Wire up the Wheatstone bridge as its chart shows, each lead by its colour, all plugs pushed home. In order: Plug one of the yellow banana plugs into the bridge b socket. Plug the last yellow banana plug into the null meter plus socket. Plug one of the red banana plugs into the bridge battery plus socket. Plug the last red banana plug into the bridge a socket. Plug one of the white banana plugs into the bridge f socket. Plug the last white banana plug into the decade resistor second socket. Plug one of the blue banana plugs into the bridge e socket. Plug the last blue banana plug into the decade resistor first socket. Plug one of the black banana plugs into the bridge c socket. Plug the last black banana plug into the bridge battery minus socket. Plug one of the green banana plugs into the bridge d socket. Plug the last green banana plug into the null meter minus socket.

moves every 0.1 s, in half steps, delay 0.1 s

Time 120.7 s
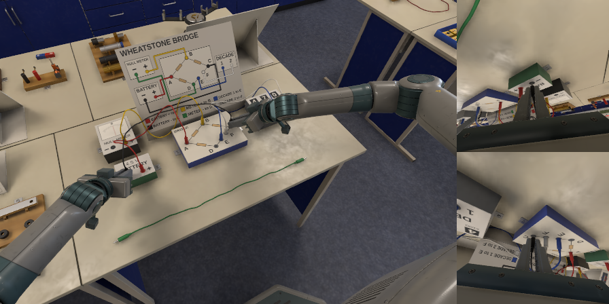C554 R507693424440571538446499416011e629621386 L423690365502570571400500504011e411611239

R504528500 L505530497
R504534500 L505530497
L505532497
R503530501
hold
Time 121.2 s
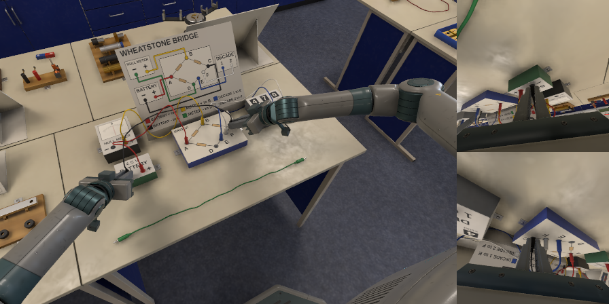C554 R507695424439569539446500416011e628624385 L424692365502569572400499504011e412613239

R504522500 L505518497
R504512500 L505508497
R504500500 L505498497
R504498500 L505496497
L505494497
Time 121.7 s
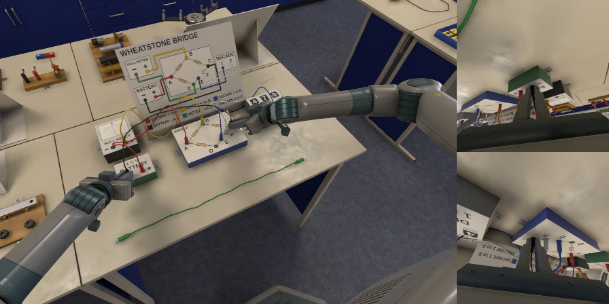C554 R507695424439570538446500416011e628623386 L424692365502570572400499504011e412613239

R504498500
hold
hold
R504498500502500499513 L505494497500500500513
hold
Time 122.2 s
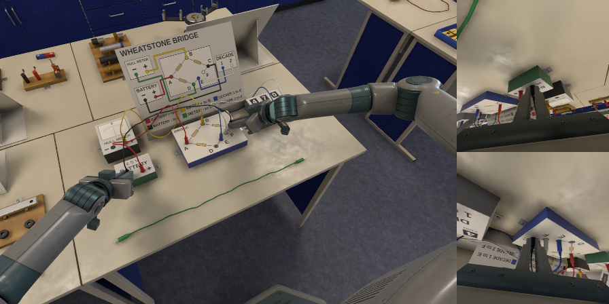C554 R507695424440571538446499416011e628623386 L424692365502571571400500504012e412612239

L502496496
R501498497500500500500
hold
hold
R502498499
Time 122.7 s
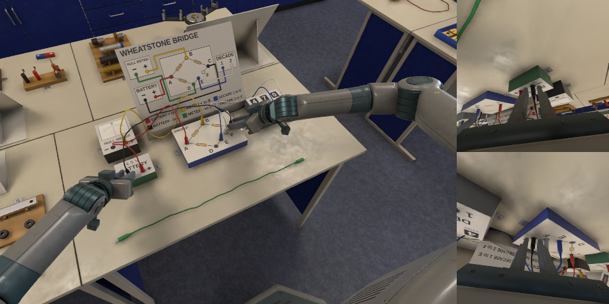C554 R508695424441571538446500416024e628622386 L424692365502571571400500504024e412612239

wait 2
R514484492e509486504 L503484485
R527468482 L501468469
R546448471499498498500 L501448449498502501500
R561434461499496494500 L502432432493504504500
R574420453499490482500 L501420414484508509500
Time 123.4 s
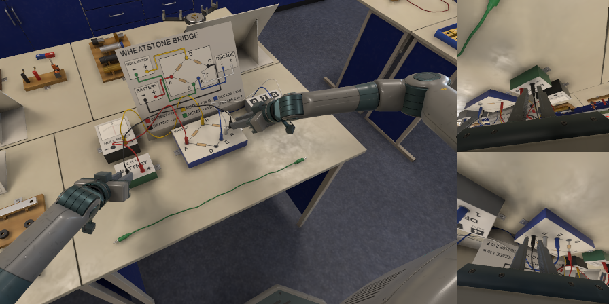C554 R512690422441571538446500416024e632620387 L423687360502571570400499504024e411610235

R584418445499486470500 L502416402476514514500
R588428445497482463500e532396519 L505432405467518519500e492430461
R585448447496478456500 L510456413463520519500
R575468455496478454500 L511478434459522521500
R566484462496476454500 L509492451459522521500
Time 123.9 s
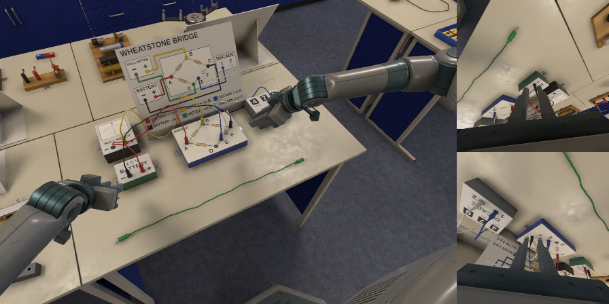C554 R526677413451581533455509411024e642603389 L424675344501581559401491513024e409597224

R560496468496476454500 L509498463460522523500
R557502470496478452500 L509502467460522523500
R557504470496478452500 L509502467460520523500
R558504469496478454500 L509502467460520523500
R558504469496478454500 L506504467460520523500
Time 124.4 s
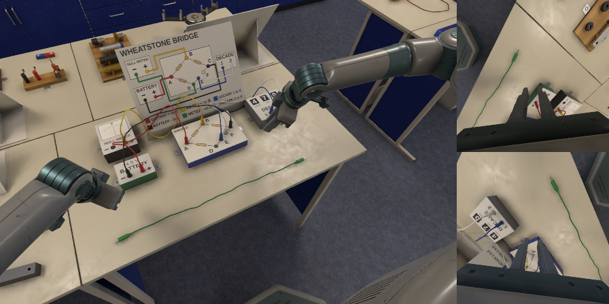C554 R539676406477594525475519405024e638592391 L425674335493594533407482532024e408593231

R559504471496478454500 L506504467460520523500
R559504471496478454500e448470506 L507504468460520523500
R558504472496478454500e448472506 L509506467460520523500
R558502472497478455500 L508506470460520523500
R558502472497478455500 L508506470460520523500
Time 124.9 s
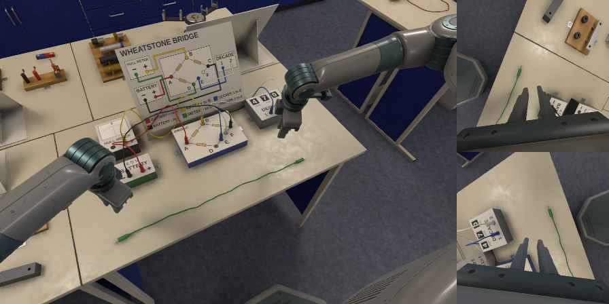C554 R549677401501598521495521402024e630586392 L426676330483598511415480549024e409590244

R557502474497478455500 L506506471460520523500e519490586
R555504475496478454500 L505504472460520523500
R550506478496478454500 L504504475461522525500
R546506480497478455500 L502506476463522524500
R544506480497478455500 L503506477462520522500
